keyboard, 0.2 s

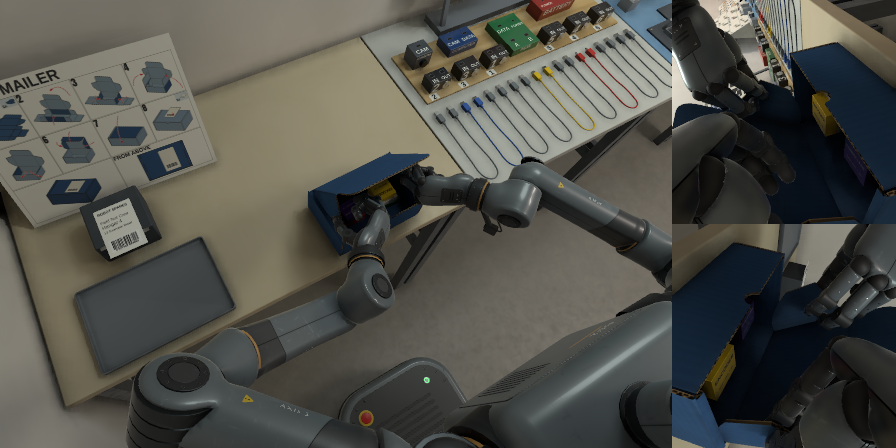R 225 806 501, -33 44 84, -94 -6 -33, 0, tips 16 35 123, 24 48 124, 6 53 121, -14 43 56. L 84 802 399, -54 45 71, -78 5 -62, 40, tips 17 -18 123, 26 -74 125, 6 -75 125, -13 -40 66. Base. Camera 1791, 6 90 42, 100 -7 0

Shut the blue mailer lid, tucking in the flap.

L> d11 r10 s15 l1 x1
